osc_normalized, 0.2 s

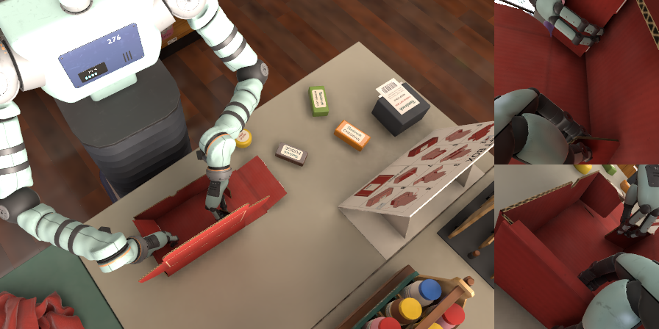R 465 -118 26, 0 -7 -100, 2 100 -7, 46, tips 13 15 104, 18 72 105, 3 75 105. L 480 75 47, 37 15 -92, -57 82 -9, 0, tips 10 -34 103, 18 -41 105, 3 -43 104. Base. Camera 830 -91 1123, -36 25 -90, 55 83 1

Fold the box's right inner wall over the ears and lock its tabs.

[0.001, -0.016, -0.015, 0.000, 0.000, 0.000, 0.21, 0.006, 0.031, -0.001, 0.001, -0.019, 0.000, 0.000, -0.022, 0.000, 0.000, 0.000, 0.000, 0.000, 0.000, 0.000, 1.00, 0.000, 0.000, 0.000, 0.000, 0.000, 0.000, 0.000, 0.000, 0.000, 0.000, 0.000, 0.000]
